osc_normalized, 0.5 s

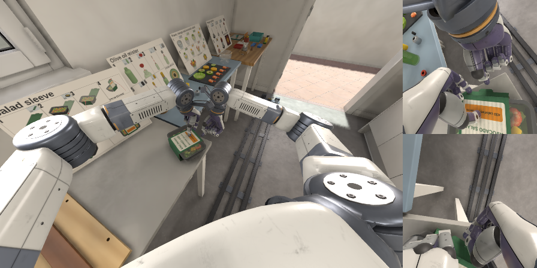R 501 -207 812, -15 70 -70, 15 -68 -72, 0, tips 21 43 80, 18 45 123, 6 44 74, -10 40 66, -22 39 59. L 520 -157 842, -23 23 -94, -67 67 33, 24, tips 14 -20 124, 15 -74 126, 7 -43 74, -10 -40 66, -21 -39 59. Base. Camera 120 -30 1305, 60 -26 -76, -40 -92 0

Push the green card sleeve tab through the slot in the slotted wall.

[-0.008, 0.030, -0.013, 0.000, 0.000, 0.000, 1.00, 0.000, 0.000, 0.000, -0.005, 0.010, 0.008, 0.000, 0.000, 0.000, 0.000, 0.000, 0.000, 0.000, 0.000, 0.000, 0.000, 0.000, 0.000, 0.000, 0.000, 0.000, 0.82, 0.006, -0.002, -0.001, 0.000, 0.000, 0.000, 0.000, 0.000, 0.000, 0.000, 0.000, 0.000, 0.000, 0.000, 0.000, 0.000, 0.000, 0.000]
